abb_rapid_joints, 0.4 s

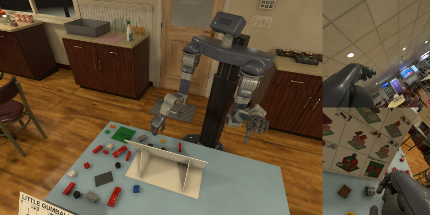R joints -13 21 -6 96 -10 -83 19, 524 -91 99, 0 0 -100, 100 -3 0, 16, tips 17 24 106, 18 67 108, 6 44 74, -10 40 66, -21 39 60. L joints 25 6 17 130 43 -39 -31, 467 390 395, 89 24 -38, -36 -9 -93, 96, tips 15 12 123, 21 -106 124, 4 -106 125, -13 -107 122, -28 -104 102. Torso joints 537. Base. Camera 1125 477 955, -58 -53 -61, -69 72 3
T_ROB_R: MoveAbsJ [-13.0,21.2,-6.2,96.5,-10.3,-82.8,19.3], vmax, fine, tool0;
T_ROB_R: g_MoveTo 15.9;
T_ROB_R: Set_thumb [17.0,24.3,106.4];
T_ROB_R: Set_index [17.6,66.8,107.7];
T_ROB_R: Set_middle [6.3,43.6,74.1];
T_ROB_R: Set_ring [-10.1,39.8,66.5];
T_ROB_R: Set_little [-21.0,38.6,60.0];
T_ROB_L: MoveAbsJ [24.6,6.4,16.8,130.4,43.4,-39.3,-31.0], vmax, fine, tool0;
T_ROB_L: g_MoveTo 96.0;
T_ROB_L: Set_thumb [15.0,12.0,123.1];
T_ROB_L: Set_index [21.1,-105.7,124.2];
T_ROB_L: Set_middle [4.0,-106.2,125.3];
T_ROB_L: Set_ring [-12.5,-106.9,121.6];
T_ROB_L: Set_little [-28.2,-104.4,102.2];
Set_torso [537.0];
Set_base [0.0,0.0,0.0];

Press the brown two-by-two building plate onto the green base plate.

T_ROB_R: MoveAbsJ [-17.0,22.1,-8.1,86.9,-13.7,-75.9,27.2], vmax, fine, tool0;
T_ROB_R: g_MoveTo 11.8;
T_ROB_R: Set_thumb [17.0,27.7,105.8];
T_ROB_R: Set_index [17.6,63.8,106.7];
T_ROB_R: Set_middle [6.2,43.6,73.6];
T_ROB_R: Set_ring [-10.1,40.4,65.5];
T_ROB_R: Set_little [-21.0,39.6,59.1];
Set_base [-0.1,0.0,0.0];
